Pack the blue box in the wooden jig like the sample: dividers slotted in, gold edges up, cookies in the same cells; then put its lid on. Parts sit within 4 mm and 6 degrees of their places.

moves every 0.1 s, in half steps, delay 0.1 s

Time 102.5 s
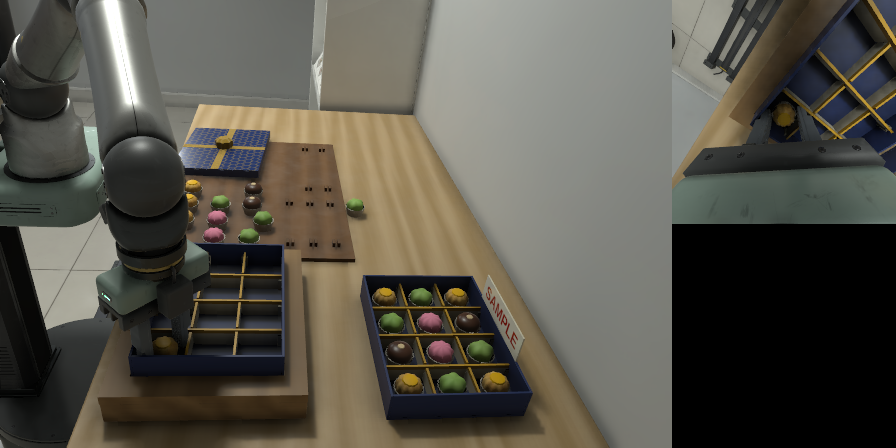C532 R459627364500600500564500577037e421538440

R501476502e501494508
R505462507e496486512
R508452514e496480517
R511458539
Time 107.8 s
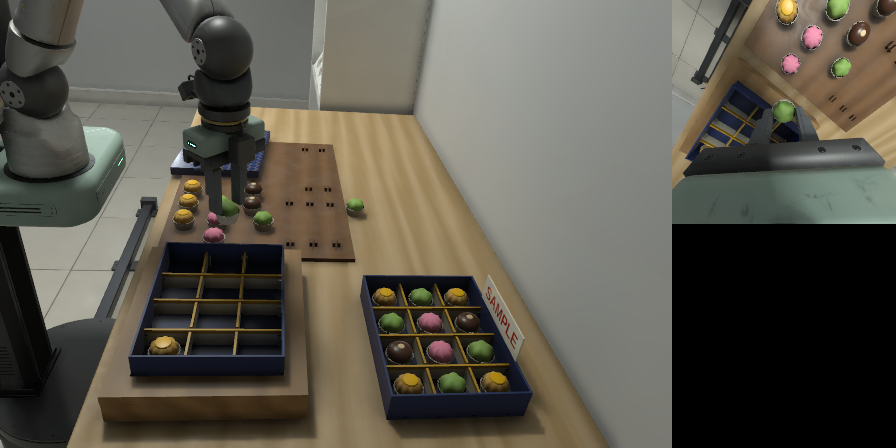C532 R467610423500600501564499577032e409511478

B500497500
B500487500
B500474500
R500502496 B500461500
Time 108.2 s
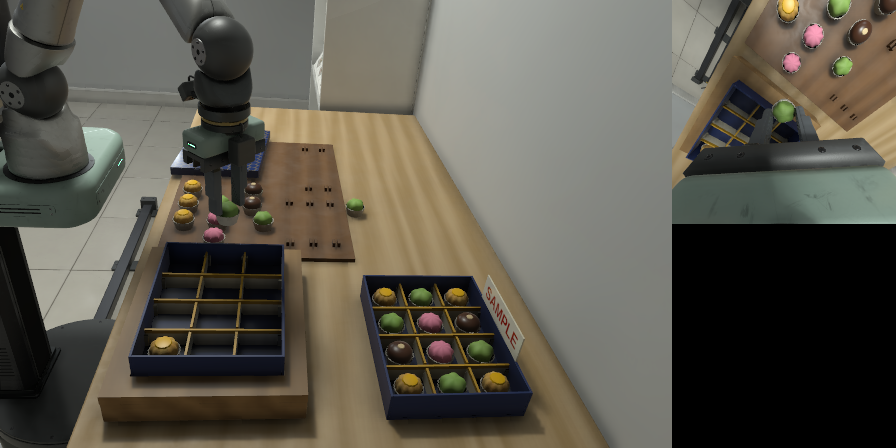C532 R468610419500600500564500577032e410511473

B500450500
B500443500
B500440500
B500440500
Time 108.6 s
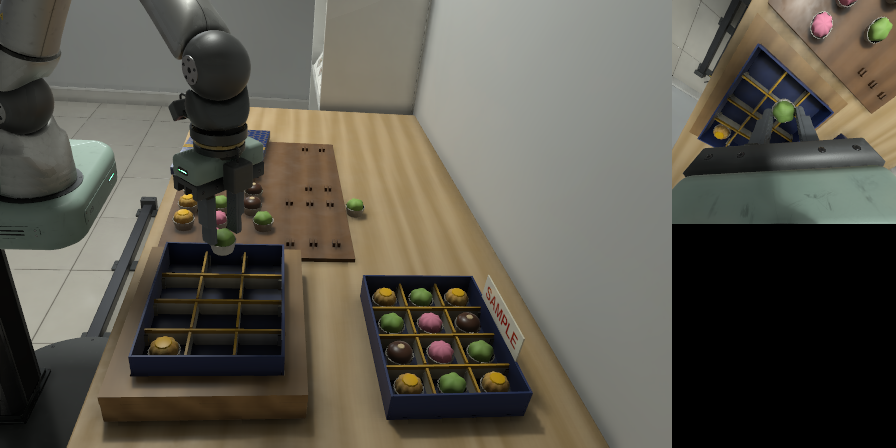C532 R470610396500600501564500577032e412511449

B500443499
B500450499
B500459500
B500470500
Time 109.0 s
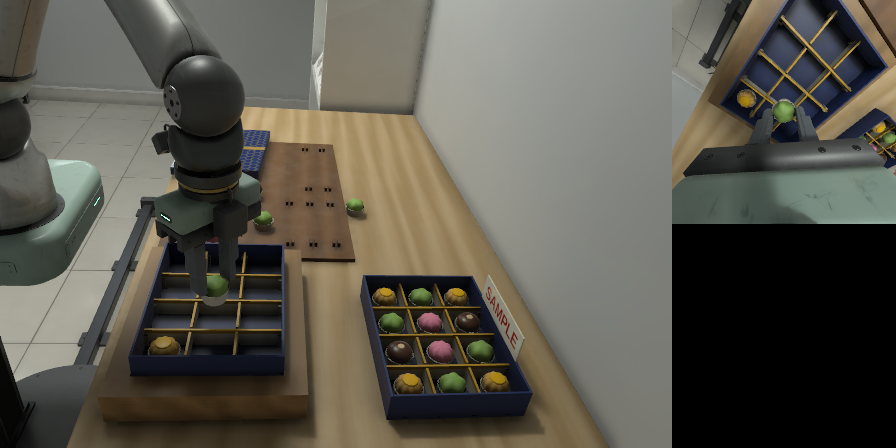C532 R472610372500600501564499577032e414511426

B500484500
hold
hold
hold
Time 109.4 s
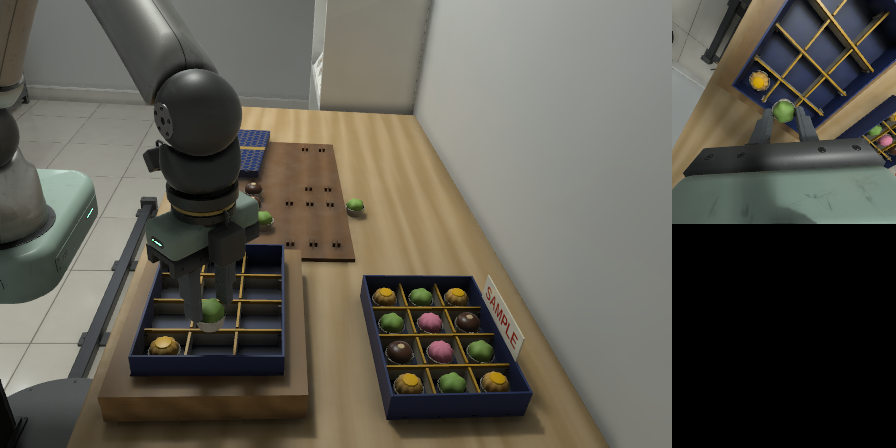C532 R472610366500600501564499577032e414511422

hold
hold
hold
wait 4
R500514496
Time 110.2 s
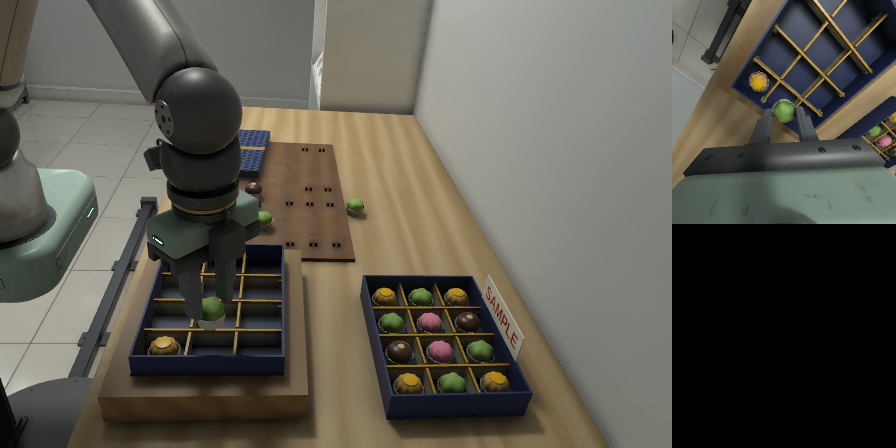C532 R472610366500600501564500577032e414511422

R501528491
R501540493
R499542498
R500540500
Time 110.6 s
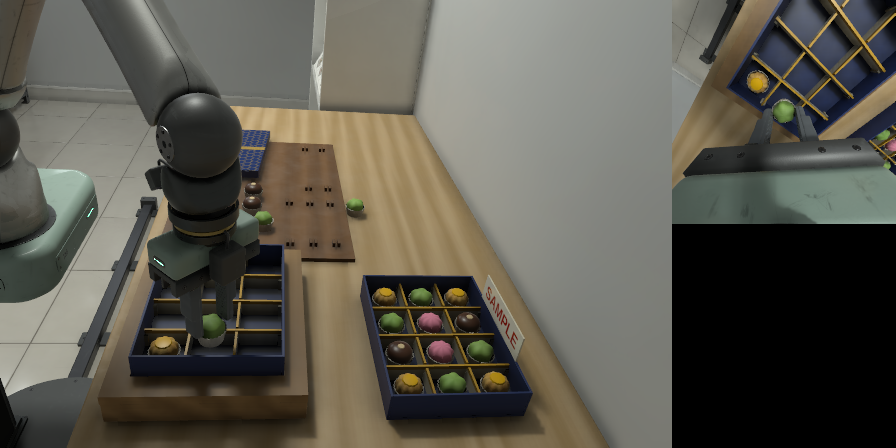C532 R472618365500600501564500577032e418513420

R500536500
R500526500
R500518500
R500510500
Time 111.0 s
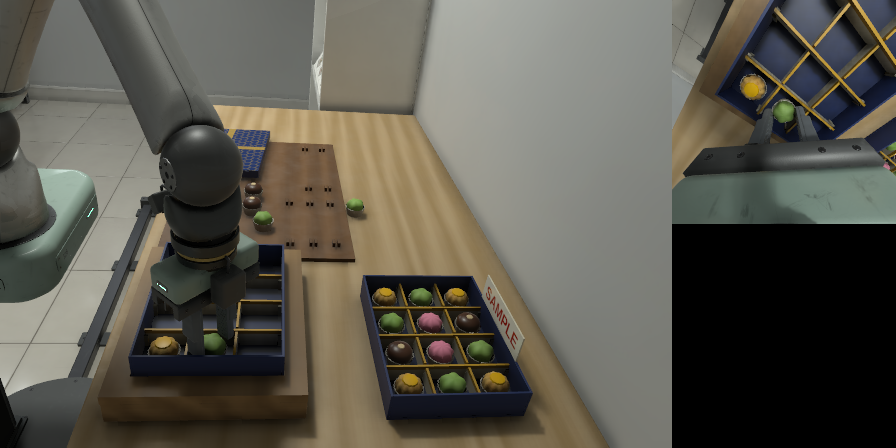C532 R473624365500600501564500577032e420515419

hold
hold
hold
R500500500500500500503
hold
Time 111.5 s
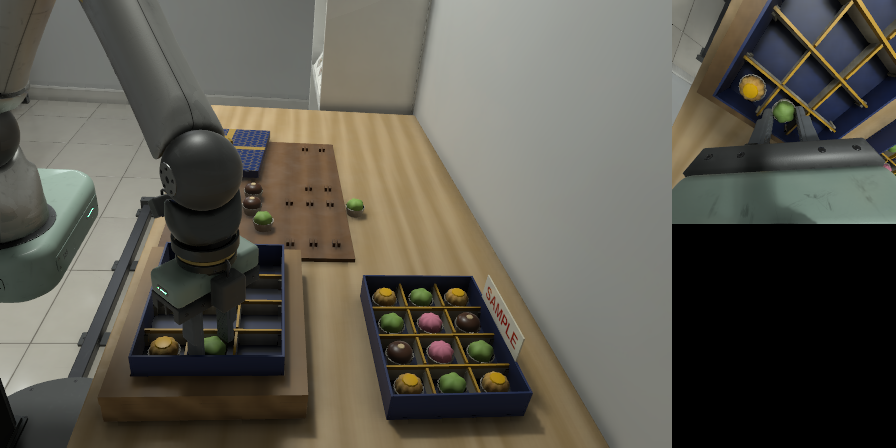C532 R473625365500600501564500577036e421515419

R500498500
R499490503
R500480504
R500468504
